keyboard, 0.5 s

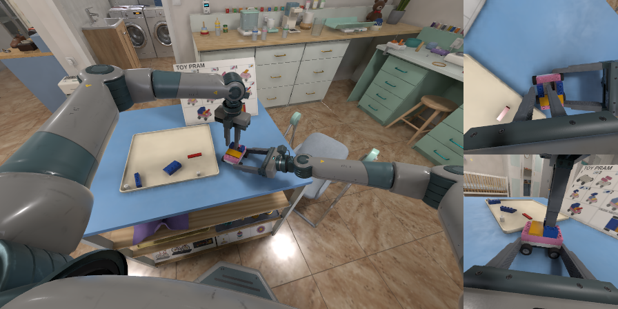R 41 557 463, -84 34 43, 45 0 89, 95. L 1 507 501, 0 100 1, 89 1 -45, 30. Base. Head 12 49. Camera 1378, 0 75 66, 100 0 0

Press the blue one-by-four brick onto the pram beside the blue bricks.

R> x10 L> a1 r28
